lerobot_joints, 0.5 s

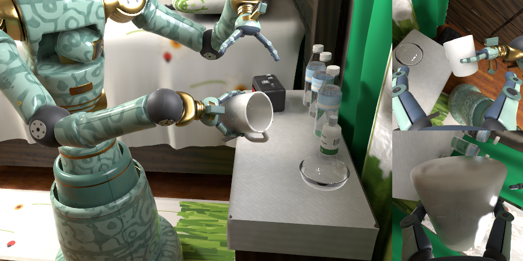R joints 49 -7 -42 73 66 -53 -71, 457 209 203, 15 92 -36, -39 39 83, 72, tips 0 -39 97, 0 44 97. L joints 29 51 12 118 76 -92 101, 422 270 302, 56 -42 -71, -34 -90 26, 83, tips 0 64 87, 0 -63 88. Torso joints 258. Camera 924 -207 526, -73 48 -49, 58 81 -7
{"right_j1.pos": 49.4, "right_j2.pos": -7.2, "right_j3.pos": -41.9, "right_j4.pos": 73.0, "right_j5.pos": 66.2, "right_j6.pos": -52.5, "right_j7.pos": -71.3, "right_grip.pos": 86, "right_thumb_x.pos": 0.0, "right_thumb_y.pos": -39.2, "right_thumb_z.pos": 96.8, "right_index_x.pos": 0.0, "right_index_y.pos": 43.6, "right_index_z.pos": 97.3, "left_j1.pos": 29.3, "left_j2.pos": 50.7, "left_j3.pos": 12.0, "left_j4.pos": 117.7, "left_j5.pos": 76.5, "left_j6.pos": -92.3, "left_j7.pos": 100.6, "left_grip.pos": 100, "left_thumb_x.pos": 0.0, "left_thumb_y.pos": 64.1, "left_thumb_z.pos": 86.9, "left_index_x.pos": 0.0, "left_index_y.pos": -62.8, "left_index_z.pos": 87.7, "t1.pos": 258.0}

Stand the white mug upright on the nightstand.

{"right_j1.pos": 48.3, "right_j2.pos": -6.5, "right_j3.pos": -50.0, "right_j4.pos": 74.5, "right_j5.pos": 57.3, "right_j6.pos": -39.3, "right_j7.pos": -94.2, "right_grip.pos": 69, "right_thumb_x.pos": 0.0, "right_thumb_y.pos": -4.4, "right_thumb_z.pos": 91.7, "right_index_x.pos": 0.0, "right_index_y.pos": -10.4, "right_index_z.pos": 85.2, "left_j1.pos": 28.7, "left_j2.pos": 50.3, "left_j3.pos": 11.7, "left_j4.pos": 112.8, "left_j5.pos": 75.3, "left_j6.pos": -93.4, "left_j7.pos": 109.2, "left_grip.pos": 100, "left_thumb_x.pos": 0.0, "left_thumb_y.pos": 64.2, "left_thumb_z.pos": 87.2, "left_index_x.pos": 0.0, "left_index_y.pos": -63.3, "left_index_z.pos": 87.8, "t1.pos": 258.1}
